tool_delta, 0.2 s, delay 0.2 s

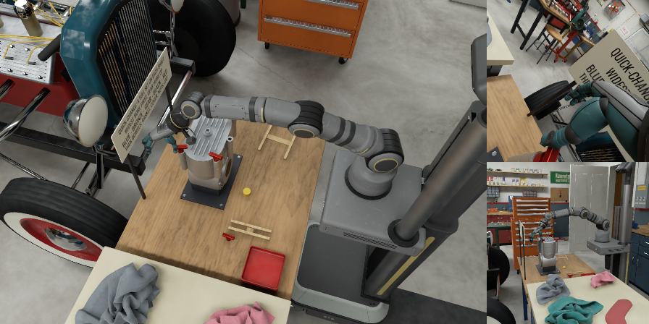R -249 1016 740, -6 100 -1, -100 -6 -7, 67, tips 18 -2 104, 20 78 106, 5 79 105. Base. Camera 2028, 1 83 56, 100 -1 0

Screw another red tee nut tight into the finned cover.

R495501500500500500494t492506501i500500500m500500500 B500500500
